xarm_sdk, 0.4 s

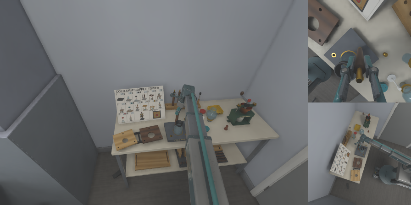R 788 -111 182, 13 16 -98, 77 -64 0, 21. Camera 40 160 921, 76 -9 -64, -11 -99 0
arm.set_servo_cartesian([788.3, -110.7, 181.7, -179.9, -11.9, 49.9])
arm.set_gripper_position(182)

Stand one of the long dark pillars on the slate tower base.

arm.set_servo_cartesian([788.3, -110.7, 170.8, -179.9, -11.9, 49.9])
arm.set_gripper_position(98)
